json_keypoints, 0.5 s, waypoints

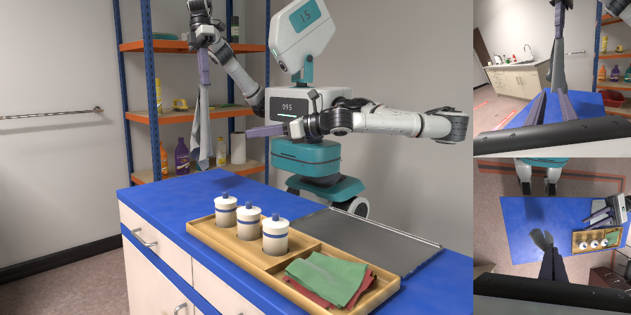R 484 -53 376, 8 22 -97, 18 96 24, 2. L 445 148 227, 43 -88 -18, -90 -44 1, 30. Base. Camera 1114 934 404, -59 -77 -24, -79 61 -1
{"right": {"points": [473.7, -79.7, 492.7, 481.9, -63.1, 373.6, 485.8, -42.4, 378.7]}, "left": {"points": [393.3, 253.6, 248.0, 422.7, 136.5, 227.0, 467.6, 158.6, 226.5]}, "base": [0.0, 0.0, 0.000]}

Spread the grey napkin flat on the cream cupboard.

{"right": {"points": [473.7, -79.8, 492.9, 482.1, -62.4, 374.1, 485.6, -43.3, 378.8]}, "base": [0.1, 0.0, 0.000]}
